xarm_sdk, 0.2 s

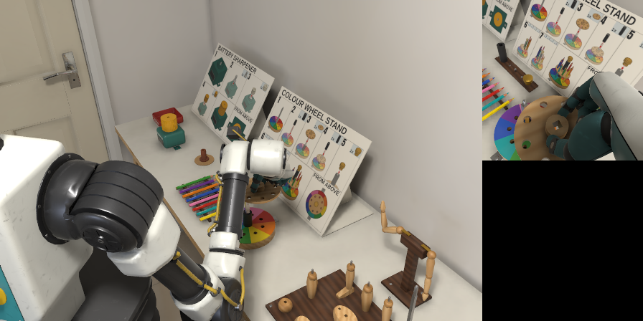R 523 -241 1020, 14 41 -90, 94 -35 -1, 14, tips 15 26 124, 15 65 125, 6 45 63, -10 43 56, -22 41 51. Base. Camera -432 -502 1746, 79 25 -55, 27 -96 -5
arm.set_servo_cartesian([522.5, -241.3, 1020.2, -179.3, -25.5, 69.4])
arm.set_gripper_position(125)
arm.move_thumb(15.4, 25.8, 123.9)
arm.move_index(15.0, 65.1, 125.1)
arm.move_middle(6.4, 44.6, 63.3)
arm.move_ring(-10.1, 43.1, 56.3)
arm.move_little(-21.8, 41.3, 51.4)
base.move(0.0, 0.0, 0.0)

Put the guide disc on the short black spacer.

arm.set_servo_cartesian([557.7, -208.0, 1022.6, -179.0, -27.0, 79.3])
arm.set_gripper_position(0)
arm.move_thumb(16.4, 35.8, 121.9)
arm.move_index(16.3, 55.5, 122.9)
arm.move_middle(6.4, 45.4, 62.7)
arm.move_ring(-10.2, 43.5, 56.1)
arm.move_little(-21.5, 41.1, 51.8)
base.move(0.1, 0.0, 0.0)
